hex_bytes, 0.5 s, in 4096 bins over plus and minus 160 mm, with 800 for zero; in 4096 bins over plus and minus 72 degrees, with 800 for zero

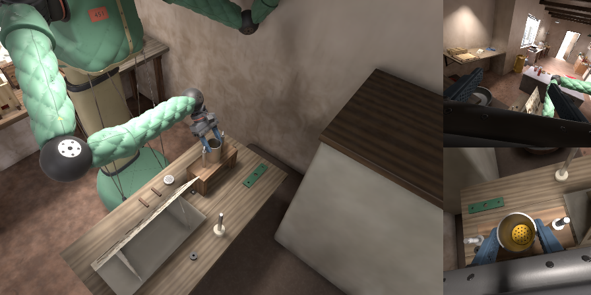R 22 868 751, 44 81 -38, -64 0 -77, 57. L 294 229 1036, -22 7 -97, -98 0 22, 110. Camera 1084, 5 76 65, 100 -6 0

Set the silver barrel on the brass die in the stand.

7FE7FC809800800800636800800800800800800000
